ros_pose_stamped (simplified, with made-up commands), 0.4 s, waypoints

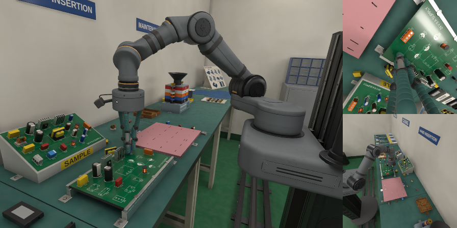R 507 163 49, 0 0 -100, -99 14 0, 14. Base. Camera 152 669 353, 36 -89 -28, -92 -39 5
pose: {position: {x: 0.5068, y: 0.1631, z: 0.0492}, orientation: {x: -0.657, y: 0.754, z: -0.001, w: 0.002}}
gripper: {position: 0.0144}
base: {forward: 0.0000, left: 0.0000, turn_left: 0.000}

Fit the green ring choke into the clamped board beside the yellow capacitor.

pose: {position: {x: 0.5069, y: 0.1631, z: 0.0555}, orientation: {x: -0.657, y: 0.754, z: -0.001, w: 0.002}}
gripper: {position: 0.0267}
base: {forward: 0.0000, left: -0.0001, turn_left: 0.000}
